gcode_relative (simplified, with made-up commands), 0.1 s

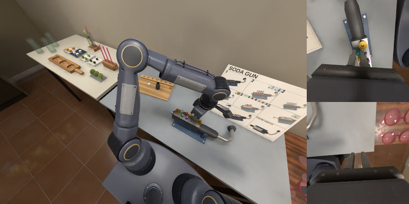R 267 -421 182, 0 0 -100, -1 -100 0, 20. L 374 -19 123, 0 1 -100, -95 32 0, 13. Base. Head 33 54. Camera 33 38 620, 49 31 -81, 54 -84 0

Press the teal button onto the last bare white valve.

T1 G91 G1 X-0.4 Y0.2 Z0.2
T2 G91 G1 X-0.7 Y-0.1 Z-4.0 A0.0 B0.0 C0.0 S0.3
